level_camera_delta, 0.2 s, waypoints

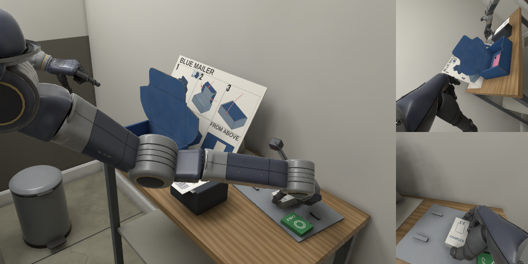R 265 574 741, -24 86 45, 87 -1 49, 46, tips 15 6 124, 15 90 126, 6 44 74, -10 40 66, -21 39 60. L -388 439 1135, 46 85 25, -89 44 16, 72, tips 15 12 123, 15 -105 124, 6 -43 75, -10 -40 66, -21 -39 60. Base. Camera 1402, 2 46 89, 100 -4 0

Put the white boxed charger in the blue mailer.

R500500500500500500483t501515499i501485500m500500497r500500497l501500497 L500500500t500500500i500500501m500500500r500500500l500500500 B500500500
